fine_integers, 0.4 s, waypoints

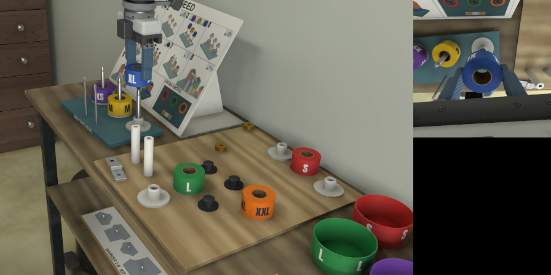R 476 -81 972, -1 0 -100, 8 -100 0, 56. Camera 41 -984 1319, 51 73 -45, 84 -54 7
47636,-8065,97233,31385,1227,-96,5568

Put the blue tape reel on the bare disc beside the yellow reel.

47707,-8238,92654,31384,1229,-95,4902
